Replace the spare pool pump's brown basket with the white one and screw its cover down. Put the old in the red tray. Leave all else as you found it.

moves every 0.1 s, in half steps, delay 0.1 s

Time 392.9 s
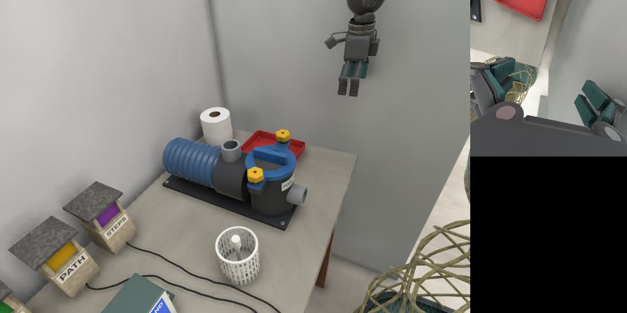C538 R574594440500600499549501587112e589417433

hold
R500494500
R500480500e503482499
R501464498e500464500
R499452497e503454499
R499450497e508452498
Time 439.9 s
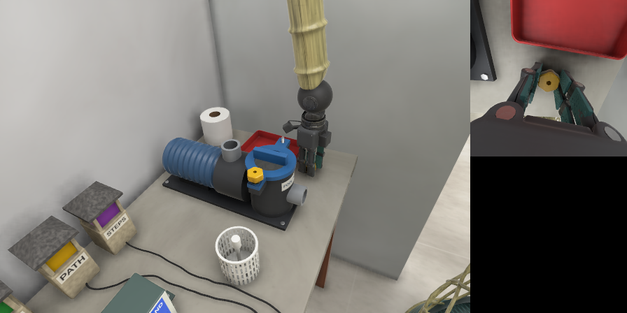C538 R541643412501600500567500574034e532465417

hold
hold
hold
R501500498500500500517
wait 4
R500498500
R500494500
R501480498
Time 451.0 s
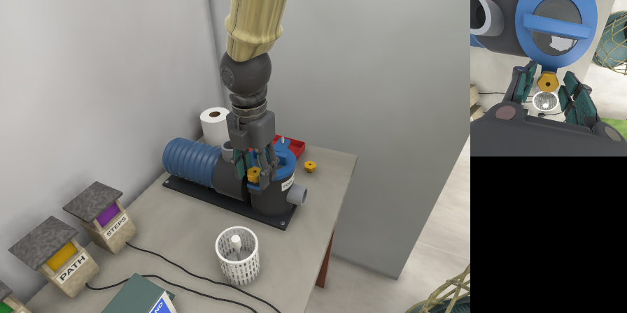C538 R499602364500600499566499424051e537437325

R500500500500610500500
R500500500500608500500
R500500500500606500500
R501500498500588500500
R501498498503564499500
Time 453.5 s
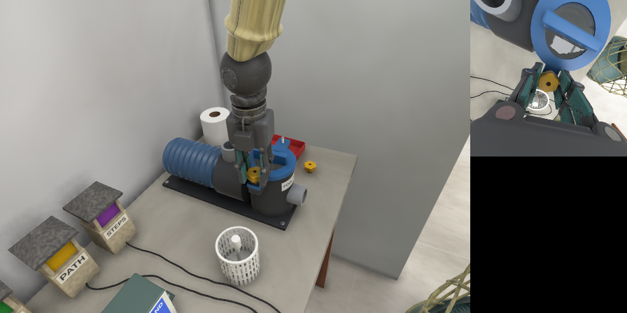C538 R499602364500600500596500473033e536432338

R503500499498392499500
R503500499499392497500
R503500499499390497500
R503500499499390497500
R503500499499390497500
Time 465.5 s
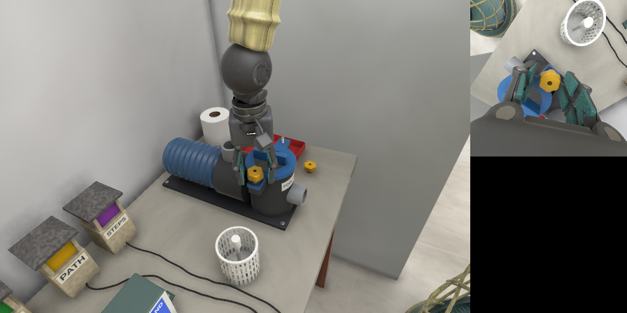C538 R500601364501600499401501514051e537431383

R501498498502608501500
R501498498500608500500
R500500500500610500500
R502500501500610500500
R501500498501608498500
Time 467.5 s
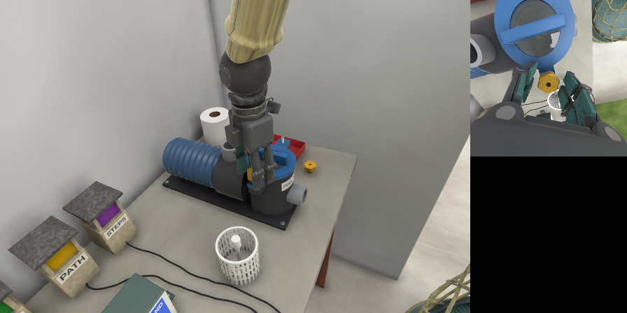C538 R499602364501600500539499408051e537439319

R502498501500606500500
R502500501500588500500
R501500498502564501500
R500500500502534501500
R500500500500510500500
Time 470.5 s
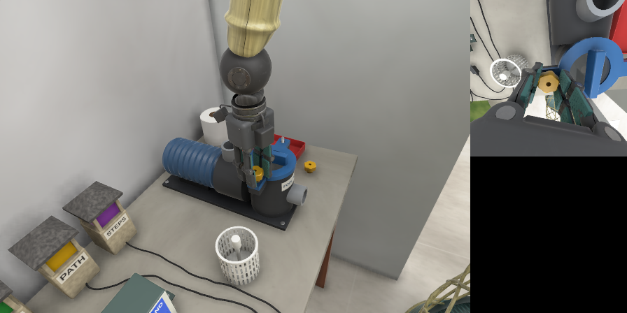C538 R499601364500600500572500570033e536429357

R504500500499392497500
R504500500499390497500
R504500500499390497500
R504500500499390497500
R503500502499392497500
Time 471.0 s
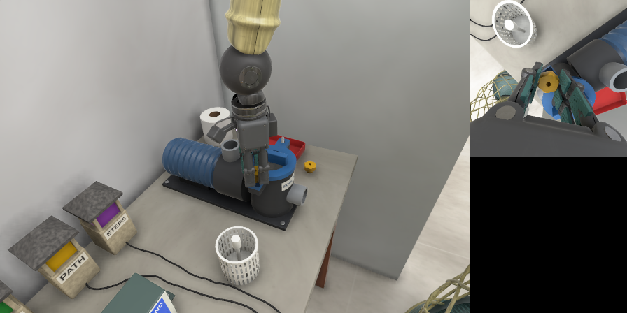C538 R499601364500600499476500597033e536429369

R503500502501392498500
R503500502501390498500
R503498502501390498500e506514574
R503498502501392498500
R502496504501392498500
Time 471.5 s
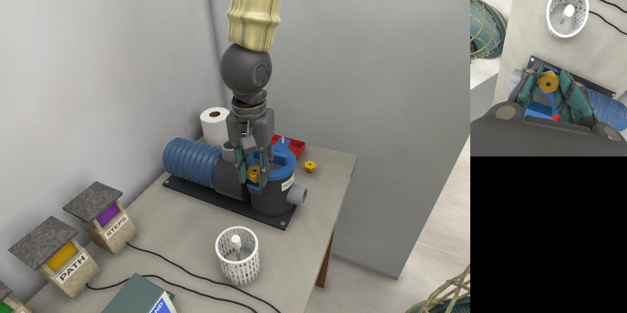C538 R499601363500600499404500528033e538431385

R502496504501390498500
R501494503501390498500
R501492503501394498500
R501496503500414500500e509516543
R502498501500436500500
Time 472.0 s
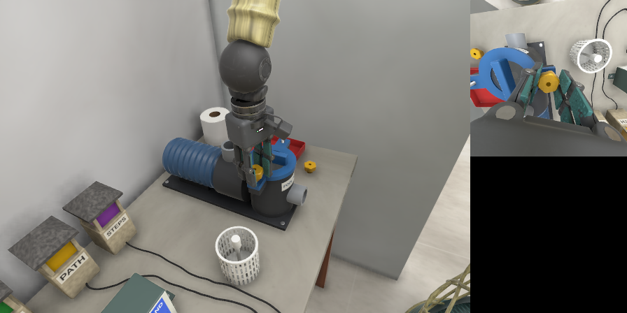C538 R499600364500600499433500426033e541439408

R502498501502466501500
hold
R502500501501498498500
R501500503501500498500
hold
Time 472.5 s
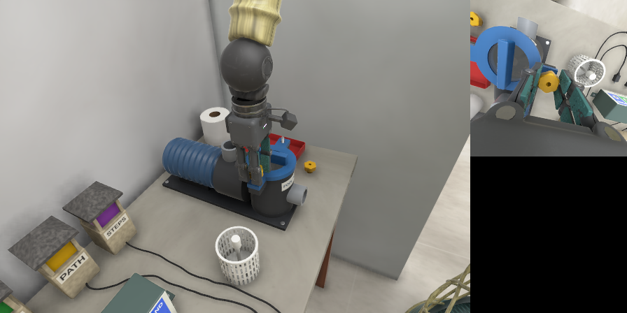C538 R499600364500600500452500413033e541439410

R501498503
R500492500
R500484500
R502480501
R502482501500508500500
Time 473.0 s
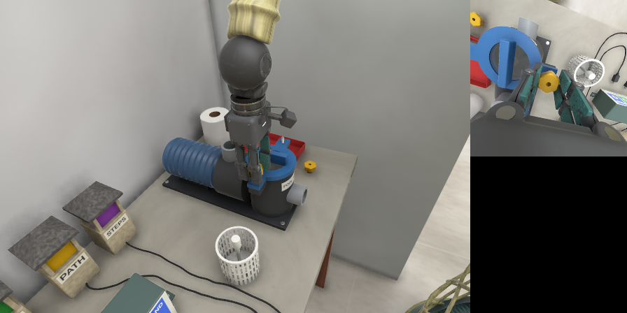C538 R499598364501600500452500413033e542438411

R500488500500534500500
R501494498500566500500
R501496498500590500500
R502496497502604501500
R501496498502608501500
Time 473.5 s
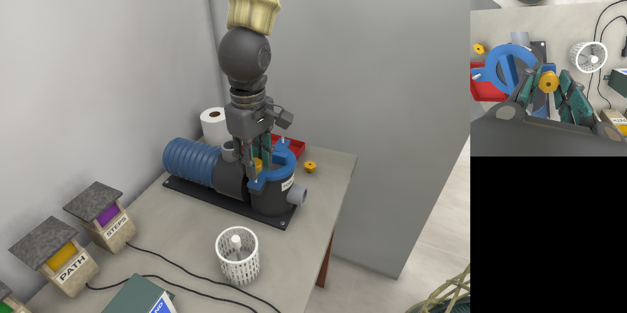C538 R499596364500600499418500442033e543433404

R501496498502606501500
R500496500501596498500
R500496500500580500500
R501486498500550504500
R502474497499524509500
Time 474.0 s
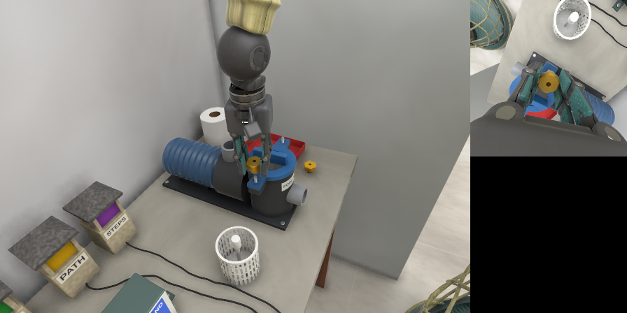C538 R499595364500600500405501531033e541426384

R507468485498518515500
R511472474497522520500
R520494456496526521500
R524520438495528520504
R530546429495530516500
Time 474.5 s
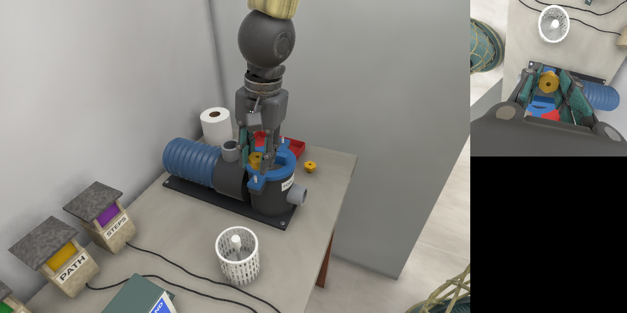C538 R502589358486599498416489553033e545418366

R530564429494532510508
R527578441492534505500
R521590459492534498500
R511596479493532489500
R505600491493532484500
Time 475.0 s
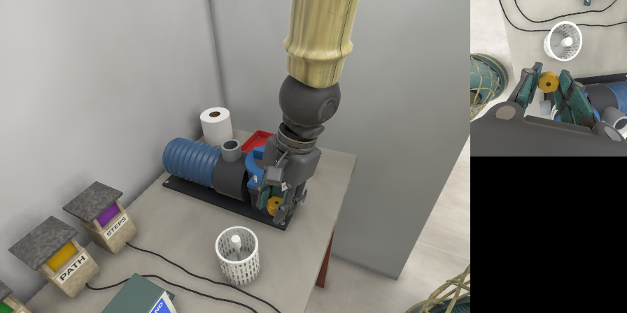C538 R509608342478598499437486577033e537432334

R503598499495530481500
R504590500498528477500
R503576499499522478500
R503562499499516483500
R502548501500510493500
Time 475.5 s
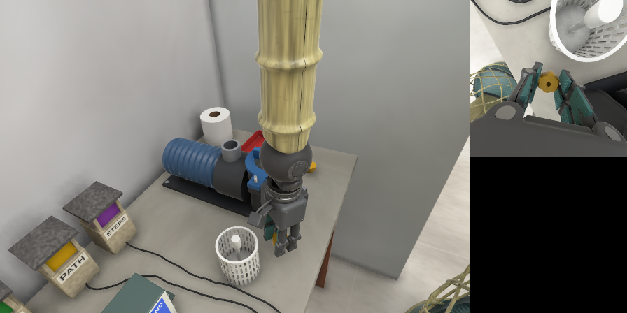C538 R510633341497600500459499591033e523456341

R500536500
R501524498500500500500
R502516497
R501508498
R500504500500500500506
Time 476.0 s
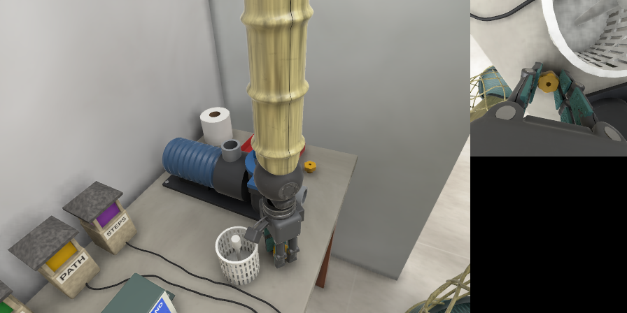C538 R510643341501600500463500593034e519465343

hold
hold
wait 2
R500500500
hold
hold
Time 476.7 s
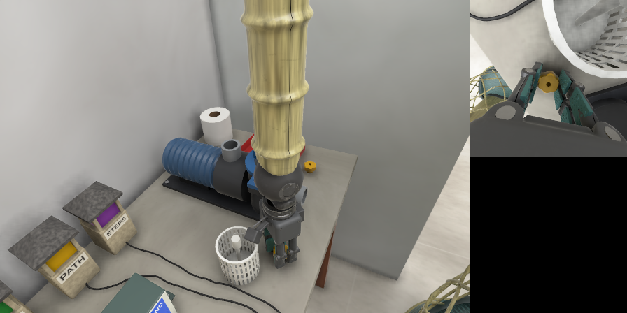C538 R510643341501600500463500593033e519465343

hold
R500500500500500500518
hold
hold
hold
R501494498
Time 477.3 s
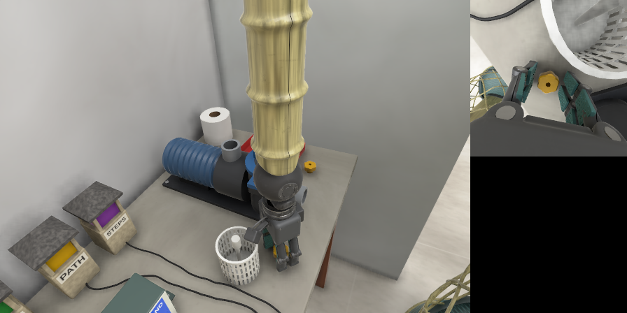C538 R510643341501600500463500593052e519465343

R501478498
R500460500499502502500
R500440500500508504500
R502424501501516506497
R500408500502524508500
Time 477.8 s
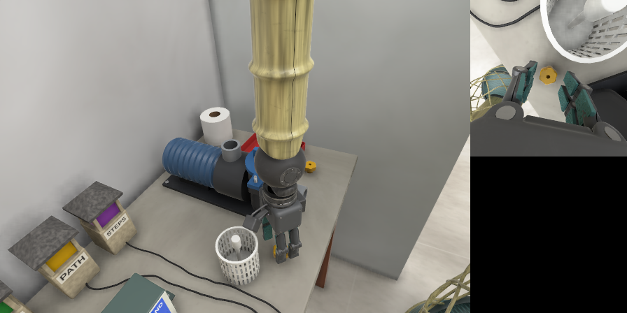C538 R510630341498600500469500595051e524453343

R499400502502528513495
R500398507502532513500
R500402519502532513500
R499410537502534513500
R499422551502534513496
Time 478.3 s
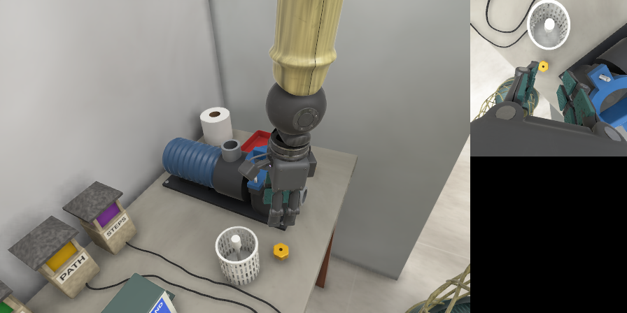C538 R510606344487599503495497600046e536432340

R499434567502534513500
R497446581502532513500
R497458592502530513500
R498468598502530513496
R497474597502530513500
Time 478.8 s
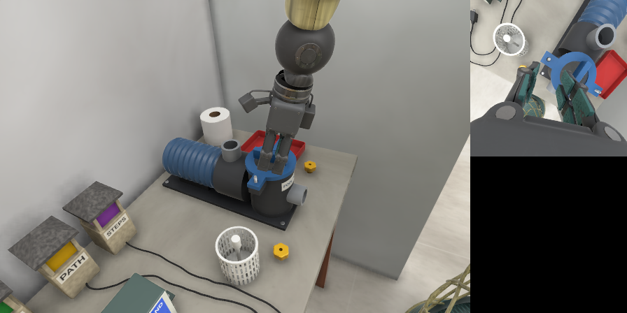C538 R509590365477597509526497597039e546417349

R500490584503530511500
R500516557503528511500
R500538531502522508500
R498550511
R499550502501504503500
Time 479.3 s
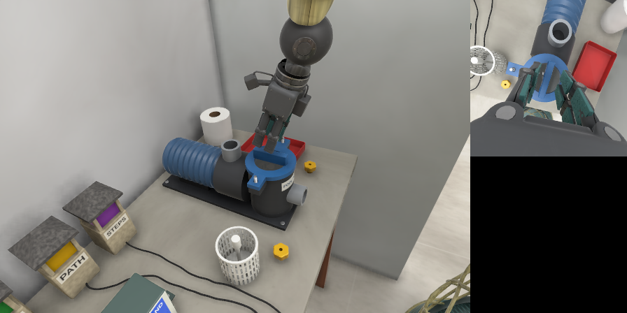C538 R509593382471594516549500587038e544419359

R501542498
R501530498
R501514498
hold
hold
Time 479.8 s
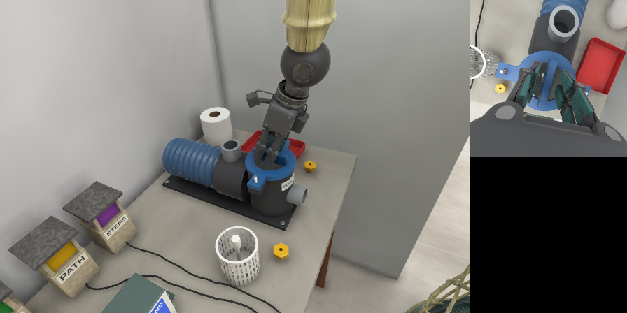C538 R508602382470594516549501587038e537428360

R501500498500500500462
hold
hold
R500498500
hold
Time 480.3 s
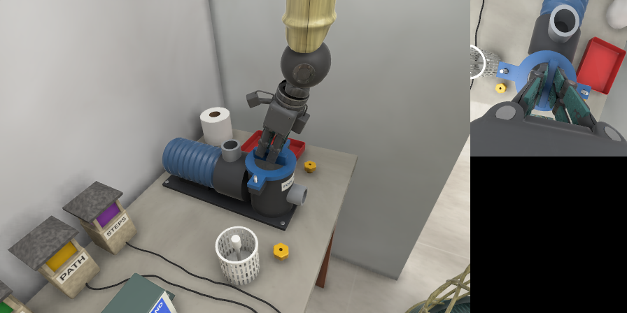C538 R509602382470594516549501587014e537428360

hold
hold
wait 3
R501496498
hold
hold
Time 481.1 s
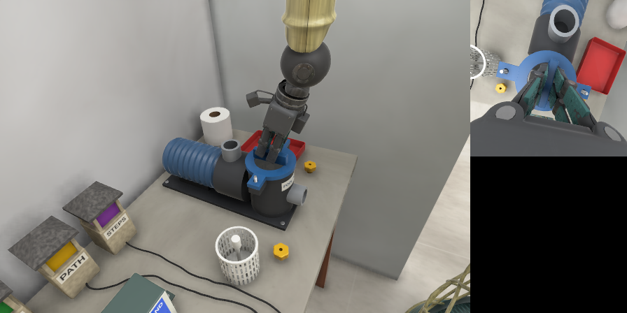C538 R509601382470594516549501587014e537428360

hold
R501482498
R501462498
R503450499500498500500
R499444497500494500500
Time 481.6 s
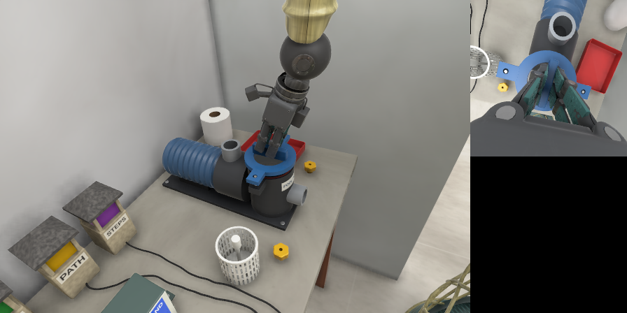C538 R508596382470594516549501587014e539424360

R485440493500488500500
R466440486501482498500
R438456476500476500500
R416478465500474500500
R402494461502476501500
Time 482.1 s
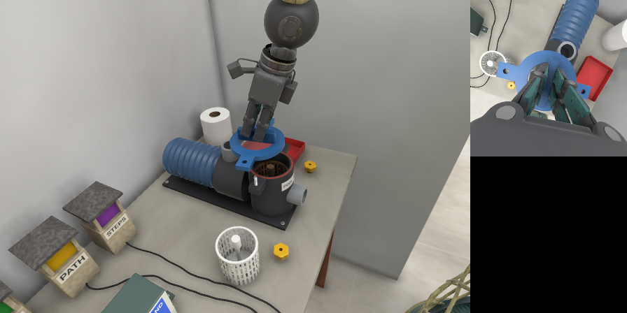C538 R499583378469594511534501594014e549413359

R398498460502476501500
R398500456499474502500
R401502458499474502500
R405518463499472502500
R409536465499472502500
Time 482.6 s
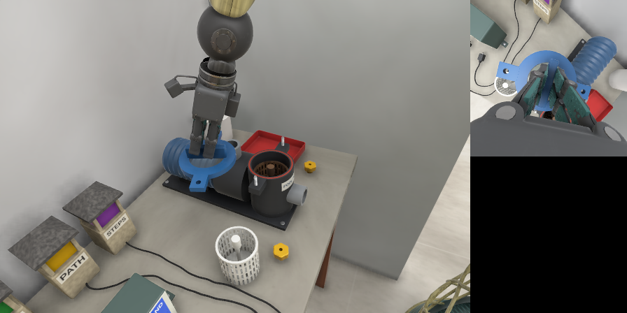C538 R471584366467594504511500599014e543420359

R426562471499480502500
R448584477
R473598486499498502500
R490604494
R500608500
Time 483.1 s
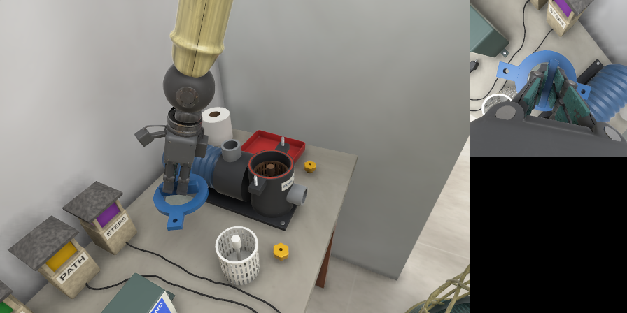C538 R455608360467594499499500600014e526445361

R504608500
R504600500
R504588500
R506566499
R504544500
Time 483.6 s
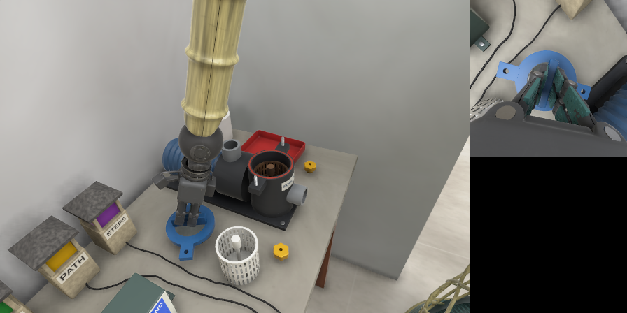C538 R455632360467594499499500600014e519463361

R502526501
R503516499
R503508499
hold
hold
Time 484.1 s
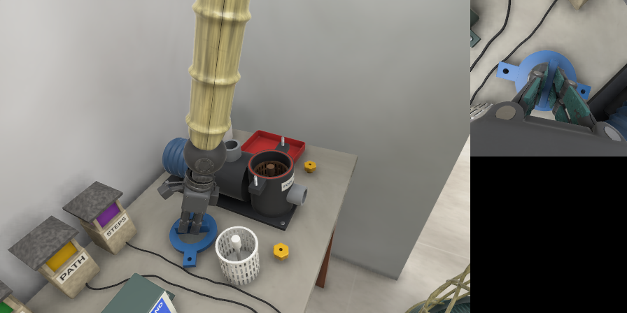C538 R456638360466594499499501600014e516470361

hold
R500498500
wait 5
R501500498500500500523
R503500499
hold
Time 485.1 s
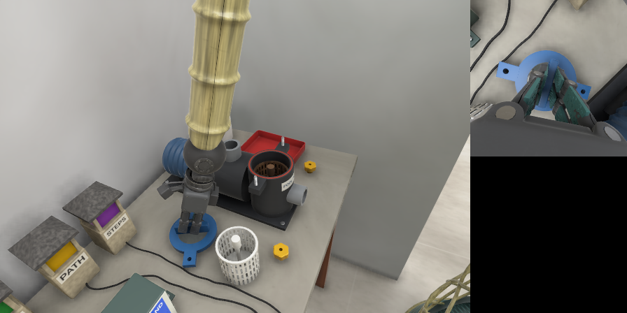C538 R456638360466594499499501600016e516470361

hold
hold
R500486500
R500470500
R501452498
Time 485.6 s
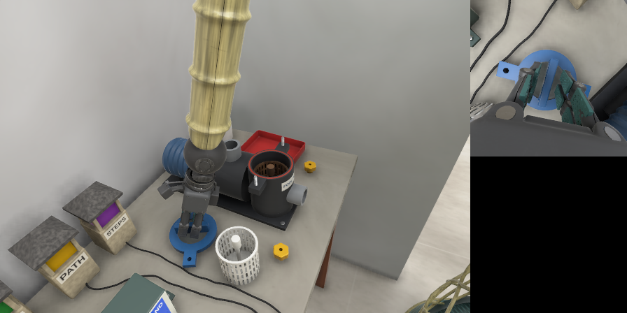C538 R456637361466594499499501600038e517469361

R501440498500502500500
R501428498501508498500
R500416500499512497500
R506404501499516497500
R519400507499520497497
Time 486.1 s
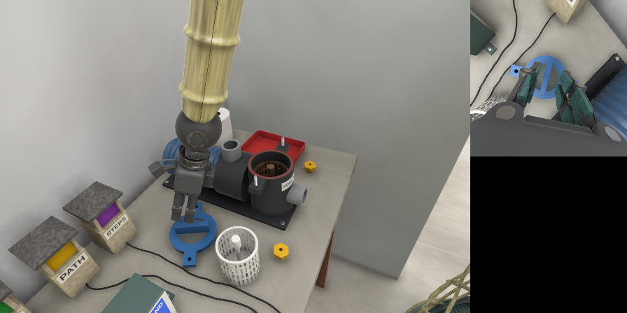C538 R456620360467594501504501600038e522454359

R539410512499522497500
R560426521502524497500
R576448528502522497500
R588470533499520497500
R595488537499520497500
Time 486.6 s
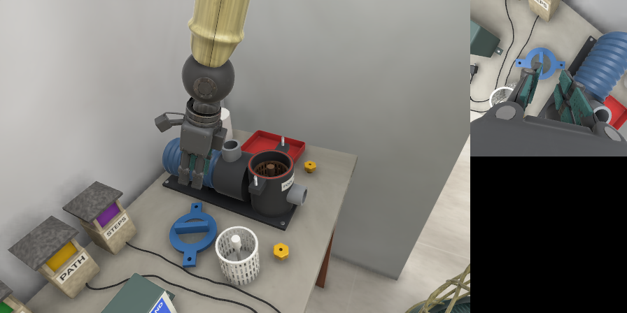C538 R468598365470595507524501597035e534433353

R596496538499518497500
R597500536500518496497
R597500534500518496500
R592500531499516497500
R583500530499514497500
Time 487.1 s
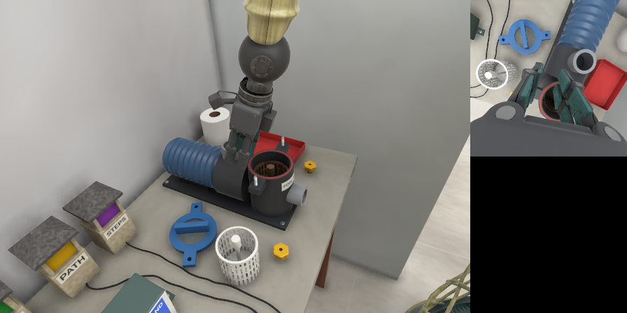C538 R494596375473596511540501591032e539425357

R564500525501512498500
R544500516501508498500
R524500507501504498500
R508500502
hold
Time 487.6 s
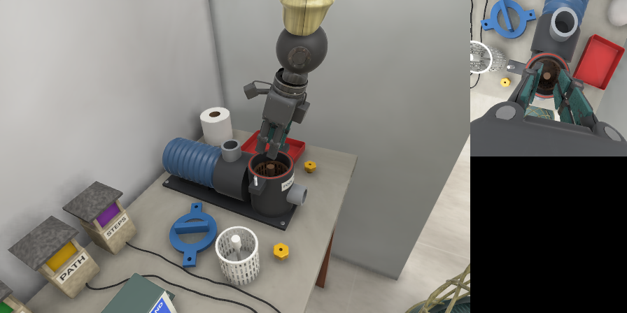C538 R510596381475596513549500587032e541422362

hold
hold
R501516498
R501534498
R500550500
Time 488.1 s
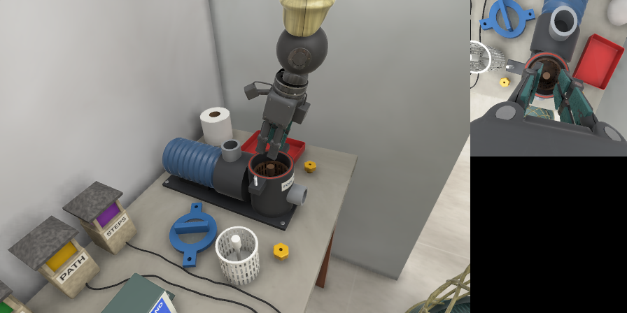C538 R510598381476596514549500587032e540423361

R500556500498500499497
R501552498500500500497
R501540498
R501530498
R503522499
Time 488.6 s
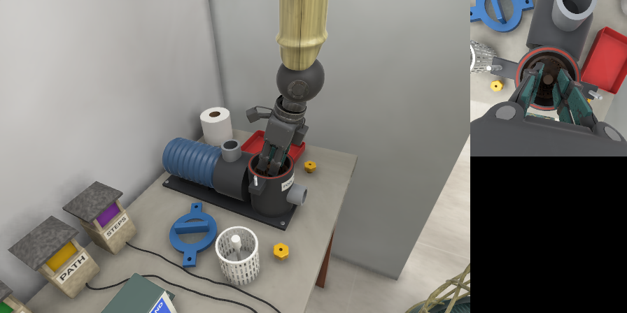C538 R510611381476596514549500587029e532436363

R502512501
R500502500498500499497
hold
R501498498500500500487
hold
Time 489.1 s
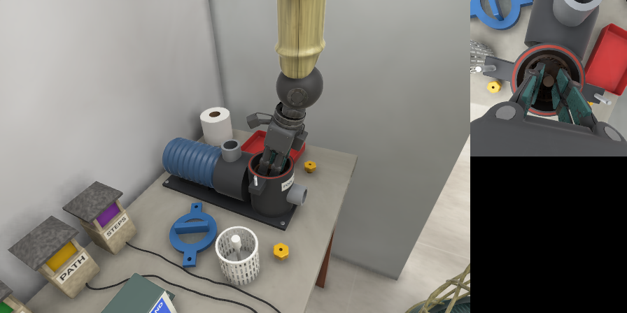C538 R510614381476596513549500587026e530439365

hold
hold
R500500500500500500495
hold
hold
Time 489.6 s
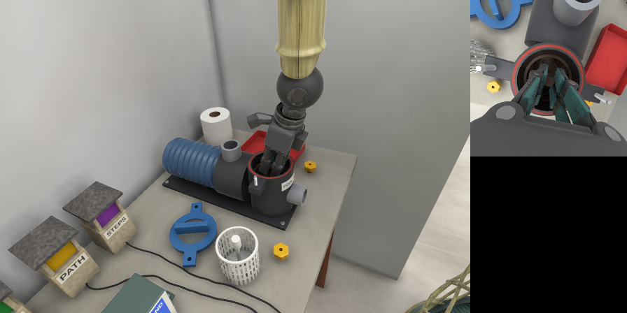C538 R510614381476596513549500587016e530439364

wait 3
R500502500
hold
hold
R500484500
R500462500
R501434498
R501414498
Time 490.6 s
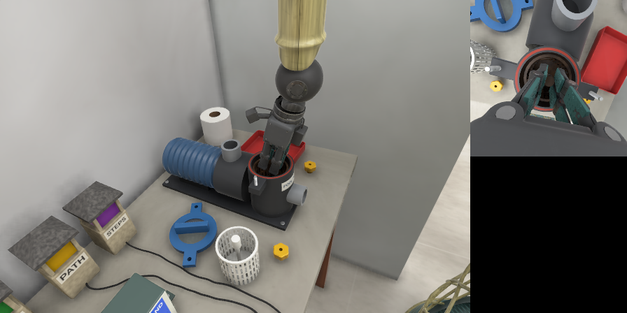C538 R510609381476596513549500587016e532435364

R501404498
R501404498
R499402502
R500402504
R501404517
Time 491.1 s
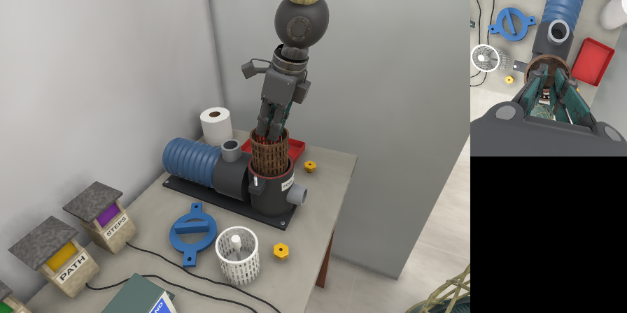C538 R510583381476596513549500587016e549413360

R503410537
R505434564
R505464588500502500500
R505492599
R507510603502502501500
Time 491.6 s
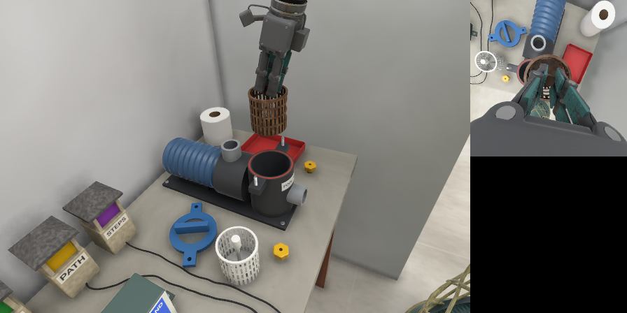C538 R511565397476596513549500587016e566399368

R507518603
R508522601
R508534597
R510548591
R506566574502502501500
